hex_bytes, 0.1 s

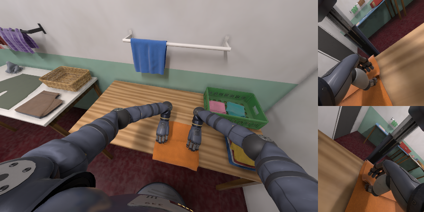R 226 681 265, -4 99 -17, -25 -17 -95, 28, tips 15 25 124, 21 68 125, 4 69 125, -12 69 122, -28 71 109. L 4 681 319, -4 99 -17, 22 17 96, 28, tips 15 -25 124, 21 -69 125, 4 -69 126, -12 -69 122, -27 -70 109. Base. Head 14 48. Camera 713, 0 74 67, 100 0 0

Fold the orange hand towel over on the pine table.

7F678E7CE8337ED860B3C8008008008008008008008008008008008008008008007FA8677CE7DA7EE793B2F800800800800800800800800800800800800800800800800800800800800
